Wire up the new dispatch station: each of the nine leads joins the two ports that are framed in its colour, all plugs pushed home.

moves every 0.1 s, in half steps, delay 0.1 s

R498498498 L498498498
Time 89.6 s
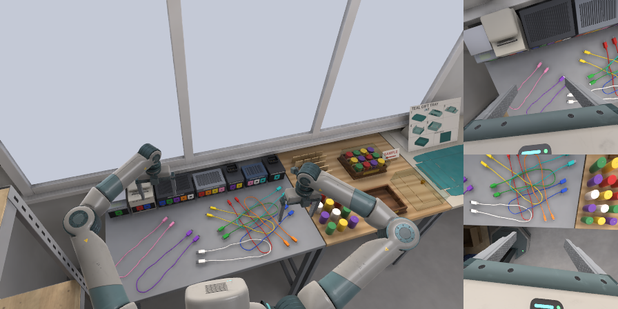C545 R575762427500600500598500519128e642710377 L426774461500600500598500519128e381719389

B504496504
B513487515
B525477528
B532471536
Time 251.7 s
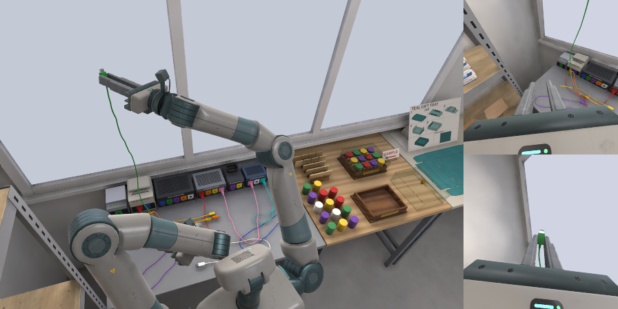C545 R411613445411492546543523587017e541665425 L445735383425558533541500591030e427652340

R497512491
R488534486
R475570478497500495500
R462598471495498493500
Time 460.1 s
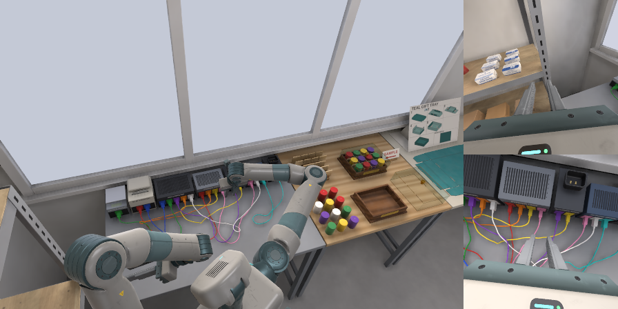C545 R509805491491596527595501531030e597744464 L422740357411544488489505599030e431654326

R574538591508502501500
R566548580510502502500
R545546556
R529534533
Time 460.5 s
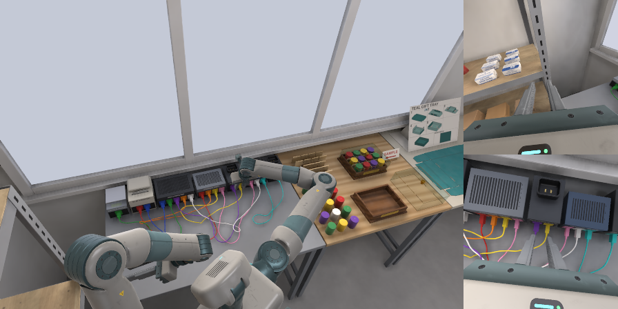C545 R522813508490595531595500530030e607747458 L422740357411544488489506599030e431654326

R512518514
R505506505502500500500
hold
hold
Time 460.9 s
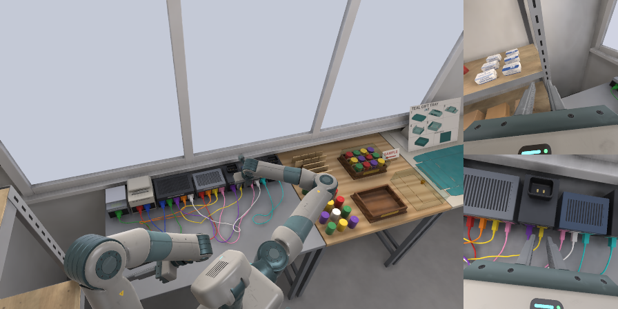C545 R524817511490594532595500530030e609748456 L422740357411544488489506599030e431654326

hold
R497500506500500500491
R493504515
R492520521
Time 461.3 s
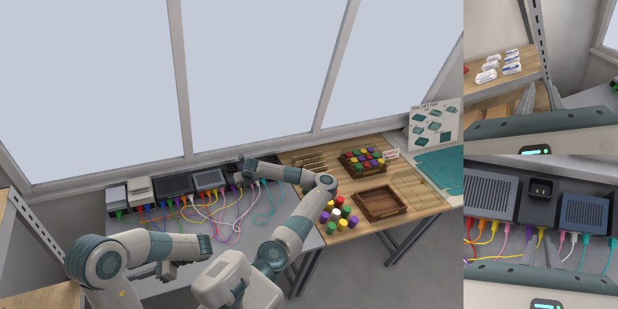C545 R524817512490594532595500530021e609748456 L422740357411544488489506599030e431654326

R492534521
R496538513502500500500
R499532506
R500520500
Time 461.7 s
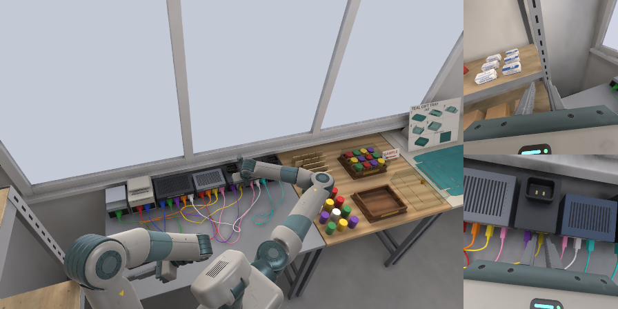C545 R523824516490594532595500530021e606748458 L422740357411544488489506599030e431654326

R500510498
hold
R501500496
hold
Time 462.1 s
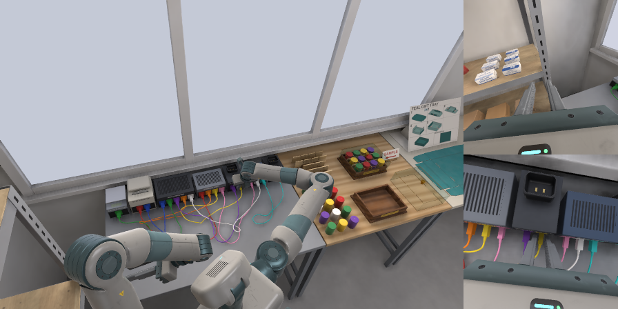C545 R523826516490594533595500530021e606749458 L422740357411544488489506599030e431654326

R501498496500500500479
hold
hold
hold
hold
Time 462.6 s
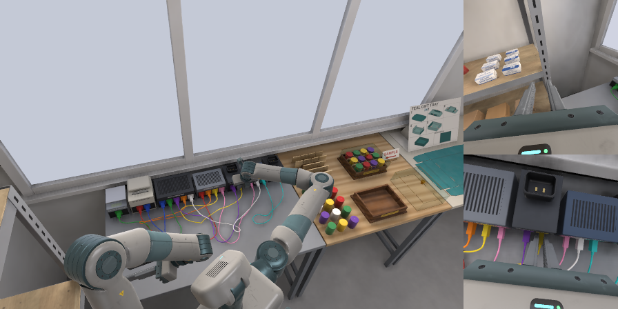C545 R523826516490594533595500530012e606749458 L422740357411544488489506599030e431654326

hold
hold
R501498494
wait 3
R498496502
R497496508
R496496510
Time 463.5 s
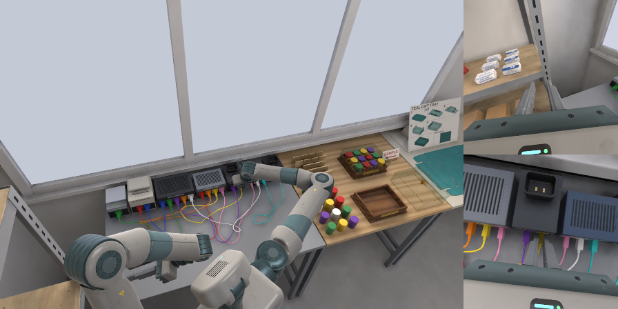C545 R523826516490594533595500530012e606749459 L422740357411544488489505599030e431654326

R497498508
R497498504
R500498498
hold
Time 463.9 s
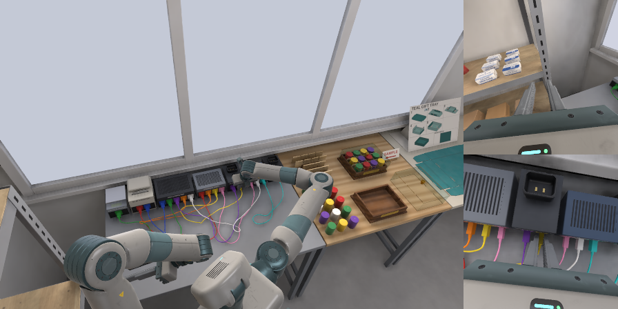C545 R523826516490594532595500530012e605748459 L422740357411544488489505599030e431654326

hold
hold
R498498498500500500510
hold
hold
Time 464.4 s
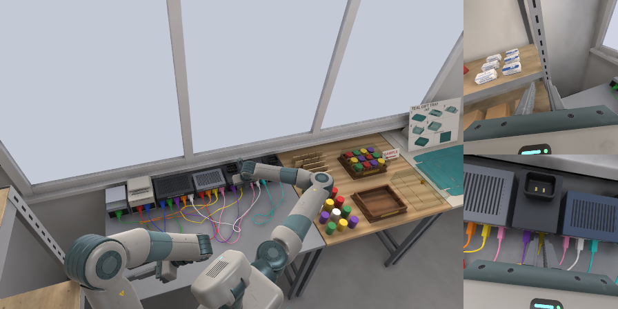C545 R523826516490594532596500530012e606749459 L422740357411544488489506599030e431654326

hold
hold
hold
R501494496
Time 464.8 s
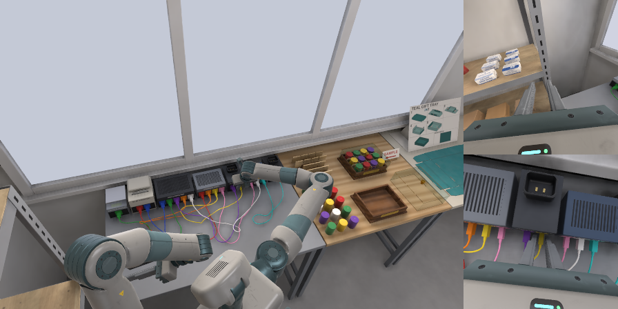C545 R523826516490594532595500530022e606749459 L422740357411544488489506599030e431654326

R503480492
R504460487500500500518
R505430470498500500500
R504404450496500499500
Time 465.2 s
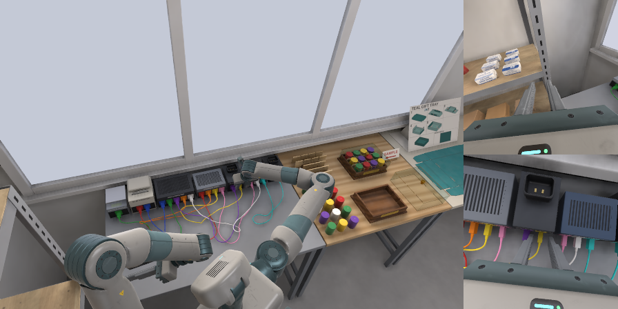C545 R523822515490594532596500530040e607748458 L422740357411544488489506599030e431654326

R505404420492500497500
R506420391490498496500
R503438373488498496500
R504450365488498496500
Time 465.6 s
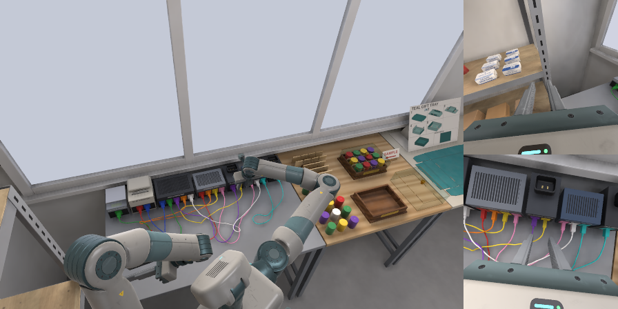C545 R524806500491595528595500530040e610747455 L422740357411544488489506599030e431654326

R504456365488500496500
R503460371488500496500
R501468397490500496500
R500478429492500499500
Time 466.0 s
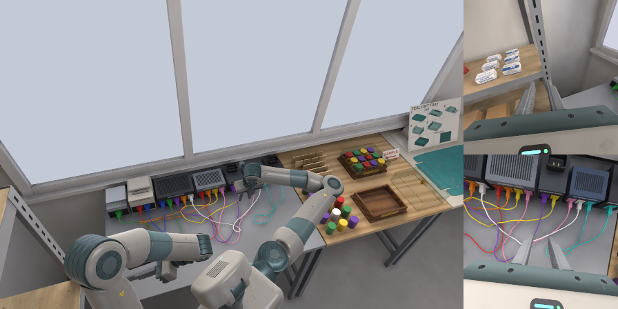C545 R525798477493597523595500530040e613747453 L422740357411544488489506599030e431654326

R500490462494500499500
hold
hold
hold
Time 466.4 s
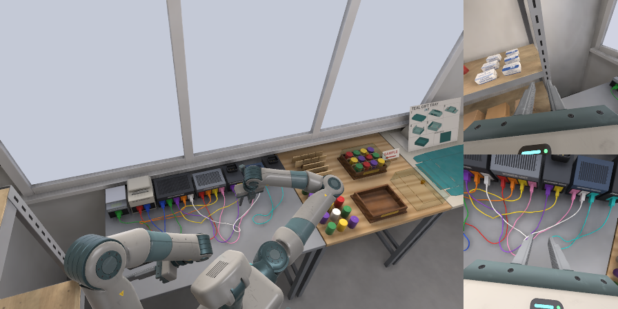C545 R525797470494598520595500530040e613746453 L422740357411544488489506599030e431654326

hold
hold
hold
hold
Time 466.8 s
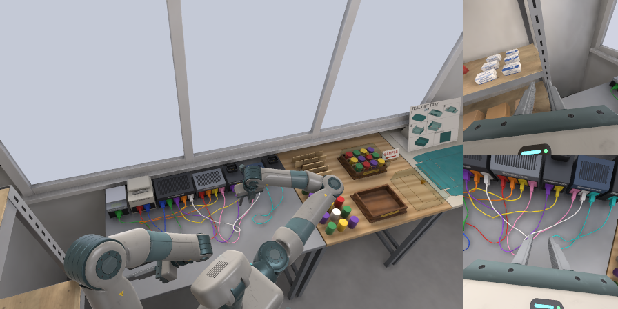C545 R525797470494598520595500531040e613746453 L422740357411544488489506599030e431654326

hold
hold
hold
hold
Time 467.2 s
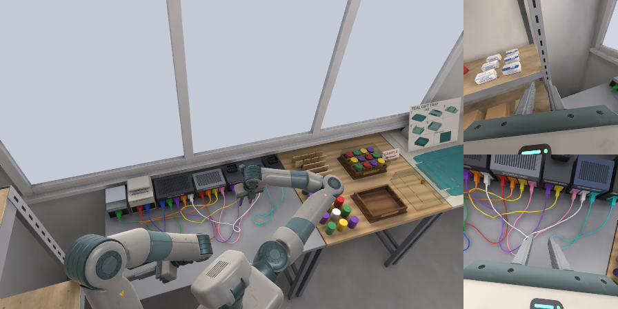C545 R525797470494598520595500531040e613746453 L422740357411544488489506599030e431654326

done
